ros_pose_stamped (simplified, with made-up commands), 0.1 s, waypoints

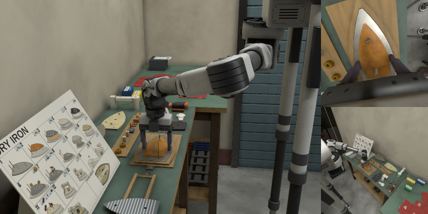R 590 94 826, 0 -1 -100, -100 0 0, 82. Base. Camera 361 1179 1399, 18 -92 -36, -98 -18 -3
pose: {position: {x: 0.5905, y: 0.0943, z: 0.8261}, orientation: {x: 0.708, y: -0.706, z: 0.004, w: 0.004}}
gripper: {position: 0.0815}
base: {forward: 0.0000, left: 0.0000, turn_left: 0.000}

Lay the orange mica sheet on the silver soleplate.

pose: {position: {x: 0.5904, y: 0.0944, z: 0.8263}, orientation: {x: 0.706, y: -0.709, z: 0.004, w: -0.002}}
gripper: {position: 0.0905}
base: {forward: 0.0003, left: -0.0005, turn_left: 0.001}
